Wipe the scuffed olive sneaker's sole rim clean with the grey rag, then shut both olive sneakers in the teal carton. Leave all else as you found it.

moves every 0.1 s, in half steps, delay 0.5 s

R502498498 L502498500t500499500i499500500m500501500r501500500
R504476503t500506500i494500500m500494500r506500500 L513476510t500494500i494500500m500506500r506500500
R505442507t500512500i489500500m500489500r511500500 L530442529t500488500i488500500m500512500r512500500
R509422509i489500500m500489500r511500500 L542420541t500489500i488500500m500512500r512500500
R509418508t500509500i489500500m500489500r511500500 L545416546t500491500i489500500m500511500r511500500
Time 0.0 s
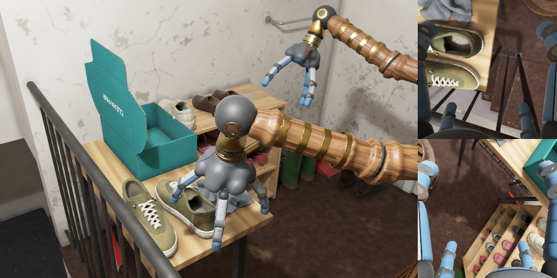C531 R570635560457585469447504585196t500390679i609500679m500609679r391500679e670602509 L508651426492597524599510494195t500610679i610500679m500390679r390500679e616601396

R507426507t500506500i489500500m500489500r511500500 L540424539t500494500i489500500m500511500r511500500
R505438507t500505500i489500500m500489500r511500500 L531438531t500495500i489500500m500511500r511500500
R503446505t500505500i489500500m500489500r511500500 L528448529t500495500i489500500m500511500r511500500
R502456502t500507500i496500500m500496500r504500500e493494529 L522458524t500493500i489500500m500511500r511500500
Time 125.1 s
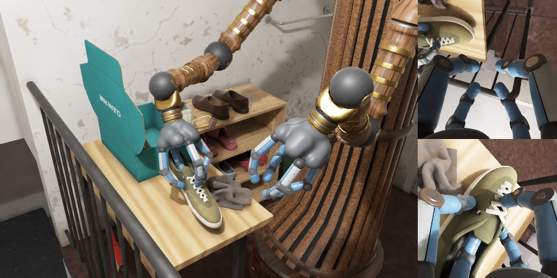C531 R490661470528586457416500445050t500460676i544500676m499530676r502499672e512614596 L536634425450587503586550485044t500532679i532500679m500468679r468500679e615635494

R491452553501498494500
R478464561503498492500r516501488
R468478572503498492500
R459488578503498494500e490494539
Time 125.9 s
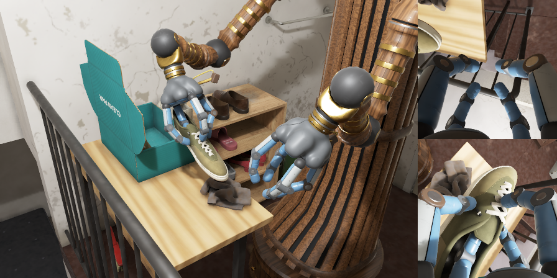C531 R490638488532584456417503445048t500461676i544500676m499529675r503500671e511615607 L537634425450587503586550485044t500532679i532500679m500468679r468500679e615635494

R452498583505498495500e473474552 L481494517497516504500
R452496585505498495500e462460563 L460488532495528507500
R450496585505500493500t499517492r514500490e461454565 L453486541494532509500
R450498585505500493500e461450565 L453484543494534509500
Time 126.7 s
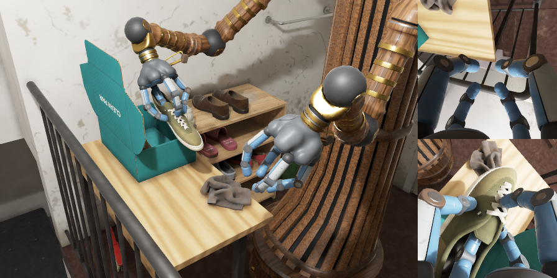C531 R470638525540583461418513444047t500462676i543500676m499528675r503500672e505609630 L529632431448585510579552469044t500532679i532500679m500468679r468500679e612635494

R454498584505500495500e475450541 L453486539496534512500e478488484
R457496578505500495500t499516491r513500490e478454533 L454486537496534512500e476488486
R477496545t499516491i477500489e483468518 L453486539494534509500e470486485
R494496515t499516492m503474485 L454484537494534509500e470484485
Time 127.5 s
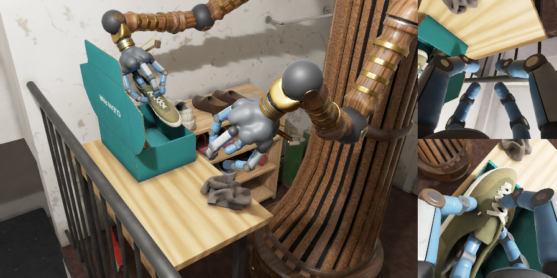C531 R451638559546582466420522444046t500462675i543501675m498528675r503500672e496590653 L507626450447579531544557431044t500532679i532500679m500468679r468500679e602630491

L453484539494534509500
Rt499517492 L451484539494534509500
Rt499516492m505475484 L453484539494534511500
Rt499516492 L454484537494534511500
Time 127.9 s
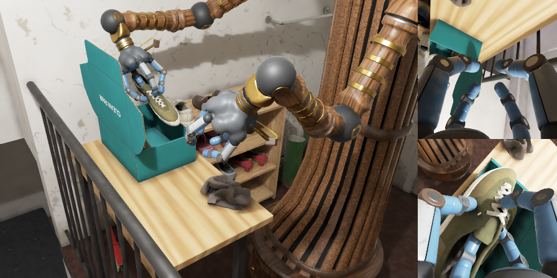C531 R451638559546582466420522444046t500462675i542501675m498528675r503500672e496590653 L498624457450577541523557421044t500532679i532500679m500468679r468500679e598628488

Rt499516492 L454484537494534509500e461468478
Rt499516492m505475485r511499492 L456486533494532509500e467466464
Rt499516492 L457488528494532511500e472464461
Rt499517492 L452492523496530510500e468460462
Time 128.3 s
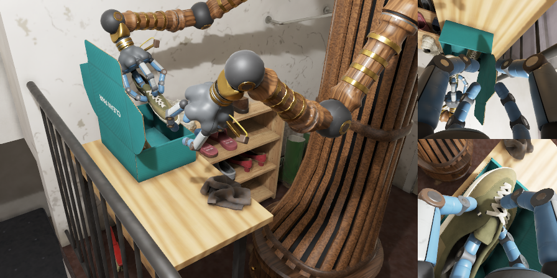C531 R451638559546582466420522444046t500462675i542501675m498528675r503500672e496590653 L485620468458575551494554416044t500532679i532500679m500468679r468500679e587621485

Rt499517492 L433500514499518506500e454450470
Rt498517492 L418506503
Rt498517492 L445504499500498502500
Rt498517492m506475485 L484500499
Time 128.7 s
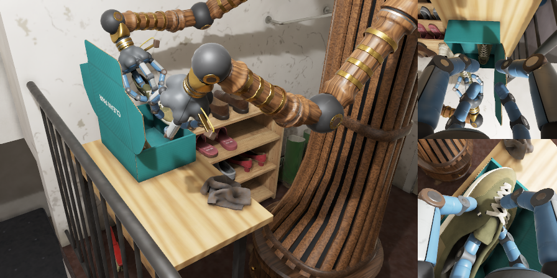C531 R451638559546582466420522444046t500462675i542501675m498528675r503500672e496590653 L475618476467575557468549418044t500532679i532500679m500468679r468500679e580614479

Rt498517492 L504498499
Rt498517492i478501490
Rt498517492
Rt498517492
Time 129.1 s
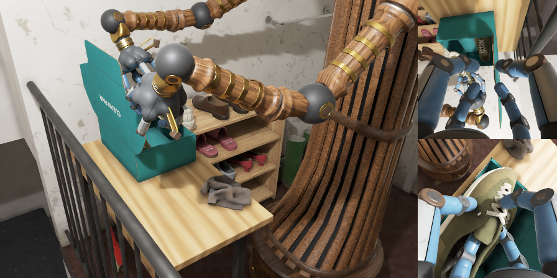C531 R451638559546582466420522444046t500462675i542501675m498528675r503500672e496590653 L461619478471574560460548422044t500532679i532500679m500468679r468500679e572606475

Rt498517492 L502500498
R502496498t498517492 L505500497
Rt498517492
R504494499t498517492m506474484r510500493 L505498497
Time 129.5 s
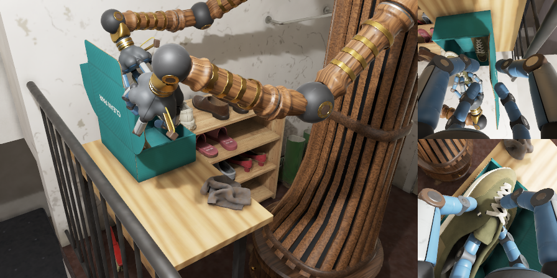C531 R451638559546582466420522444046t500462675i542501675m498528675r503500672e496590653 L460619478469574559461547421044t500532679i532500679m500468679r468500679e571605475

Rt498517492
Rt498517492
R503508496500506500500t498517492
R504534490500518500500t498517492r510499493
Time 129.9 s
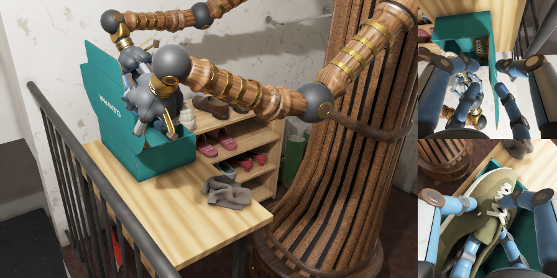C531 R451638558546582466420522444046t500462675i542501675m498528675r503500672e496590653 L460619477469574559461547421044t500532679i532500679m500468679r468500679e571605475

R506554489500522500500t498516492m507474484
R507558493500518500500t498516492
R506554499500510500500t498516492
R506552501500504500500t498516492e509514491
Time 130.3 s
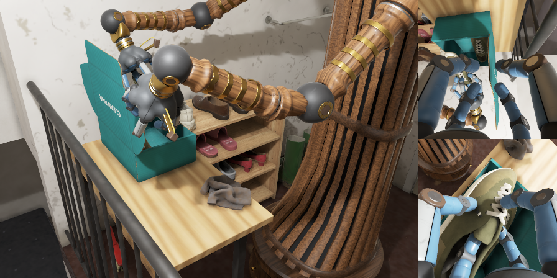C531 R451638558546582466420522445045t500463675i542501675m498528675r503500672e496590653 L460619477469574559461547421044t500532679i532500679m500468679r468500679e571605475

R506550501t498516492e506510491
R506546503t498516492e506512491
R508544503t498516492e504512488
R506542503502500500500t498516492e502508486
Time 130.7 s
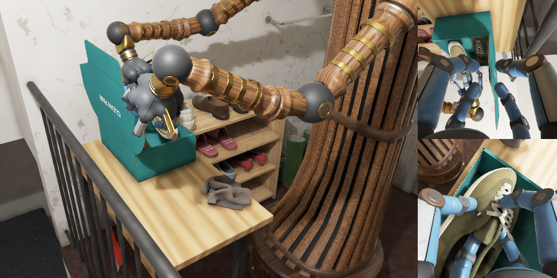C531 R451650556541582460413522456045t500463675i542501675m498528675r503500672e502597653 L460619477469574559461547421044t500532679i532500679m500468679r468500679e571605475

R506536501504500503500t498516492e500504486
R504532501505498505500t498516492e496502485
R504528499507498505500t498516492e492500485
R504526499508500503500t498516492e492500485
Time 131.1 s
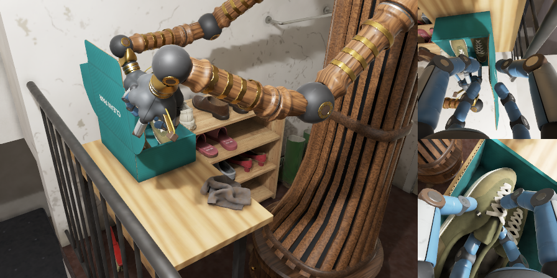C531 R452663557541582460413523456045t500463675i542501675m498528675r503500672e505602651 L460619477469574559461547421044t500532679i532500679m500468679r468500679e571605475

R502522500506500501500t498516492e492498485
Rt498516492e490496488 L502498500
Rt498517492
Rt498517492
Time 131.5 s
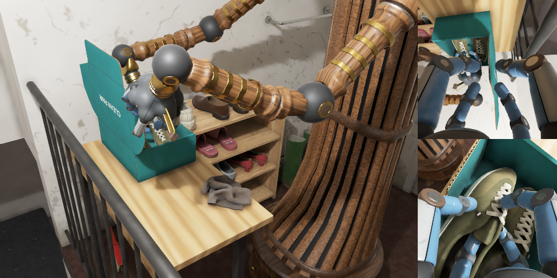C531 R453671557540584463413522456045t500463675i543500675m498527675r503499672e506603650 L460619477469574559461547421044t500532679i532500679m500468679r468500679e571605475

Rt498517492
R504500499t499509496i487501495m503485492r506500496
Rt500501500i499500500m500498500r501500500
Rt500499500i501500500m500501500r499500500
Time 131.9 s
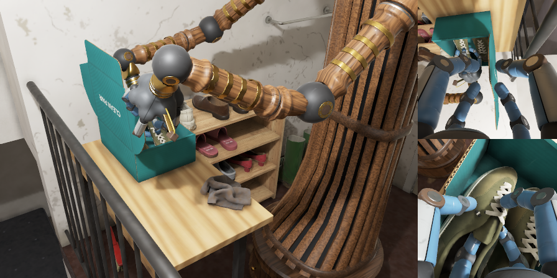C531 R453674557539585464413522456046t500462675i543500675m499527675r502499672e506603649 L460619477469574559461547421044t500532679i532500679m500468679r468500679e571605475

Rt500499500i502500500m500501500r499500500
Rt500499499i502500500m500502499r499500498
R502496500502500500500t500498500i503500500m500502499r500500498
Rt500489501i510500502m500514501r487501500
Rt500481503i515501503m501524503r471501502
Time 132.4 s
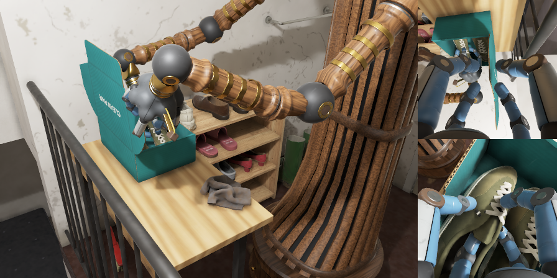C531 R453675557539585464413522457048t500461676i543499675m498528675r501499673e506603649 L460619477469574559461547421044t500532679i532500679m500468679r468500679e571605475

Rm502527504r462502501
Rt500492502i507501502m502524503r459501499
Rt500499501i501500501m502518502r463500496
Rt500500501i498500501m502515501r482500501
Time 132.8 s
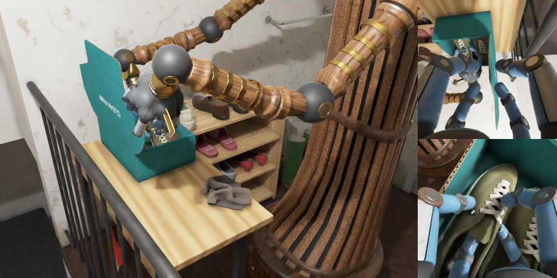C531 R453675557539585465413522457053t500458676i546499675m499531675r495499675e506603649 L460619477469574559461547421044t500532679i532500679m500468679r468500679e571605475

Ri497500500r498499503
Ri496500500r507500504
Rt500498500i496500500m500508501
Ri495500500m500507501
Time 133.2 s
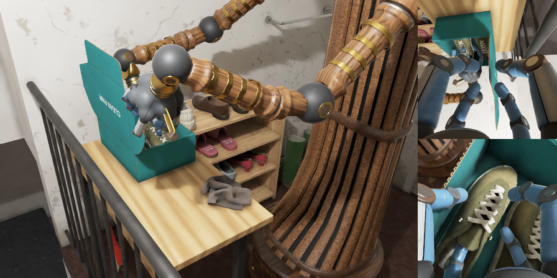C531 R453674557539585465412522457089t500443678i559500678m499551678r460500676e505603649 L460619477469574559461547421044t500532679i532500679m500468679r468500679e571605475

Ri497500500m500505501
Rm500503501
Rm500502501
Rm500501501
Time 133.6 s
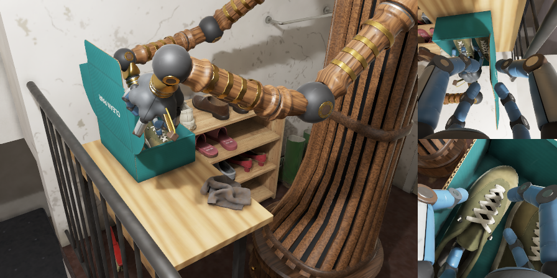C531 R453674557539585465413522457095t500443679i556500679m501557679r445500678e505603649 L460619477469574559461547421044t500532679i532500679m500468679r468500679e571605475

Rm500499500
Rm500498500
Rm500498500
Rm500498500
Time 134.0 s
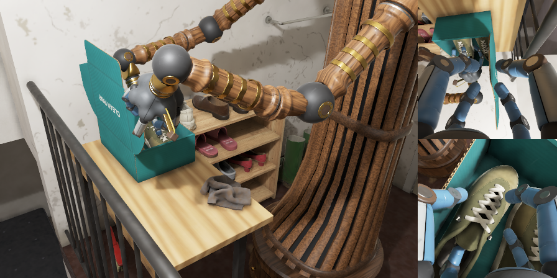C531 R453674557539585465413523457096t500442679i553500679m500558679r448500679e505603649 L460619477469574559461547421044t500532679i532500679m500468679r468500679e571605475

Rm500498500
Rm501498500
hold
Rm501499499
Rm500499499
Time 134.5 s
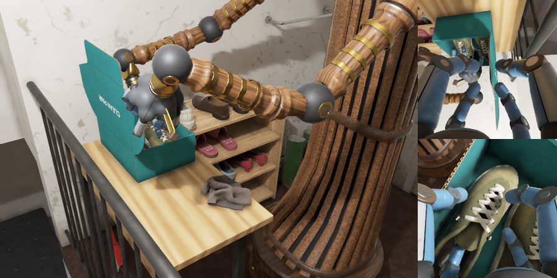C531 R453674557539585465413523457094t500442679i553500679m500555680r448500679e505603649 L460619477469574559461547421044t500532679i532500679m500468679r468500679e571605475

Rt500500501
hold
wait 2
Rt500500499
Rm500501501
